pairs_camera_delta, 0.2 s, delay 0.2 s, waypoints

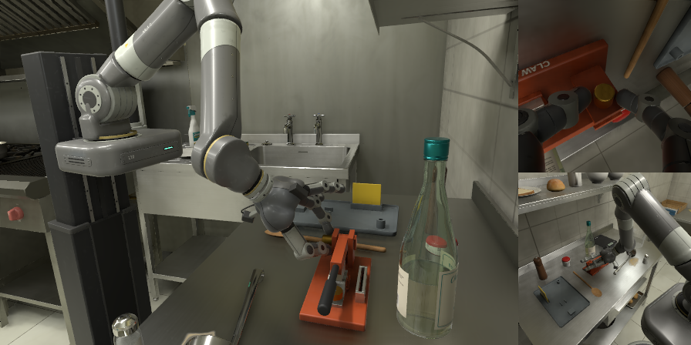R 135 133 720, 73 57 37, 24 -73 64, 26, tips 0 -26 174, 30 115 165, 0 23 177, -30 115 165. Camera 389, -5 -97 -25

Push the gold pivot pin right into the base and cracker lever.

position x=-6 y=+0 z=+2 rotation rx=-0.3 ry=-0.1 rz=-0.9 grip=+1 thumb thumb_x=+0 thumb_y=-2 thumb_z=+1 index index_x=+0 index_y=-4 index_z=+3 middle middle_x=+0 middle_y=+0 middle_z=+0 ring ring_x=+0 ring_y=-3 ring_z=+2
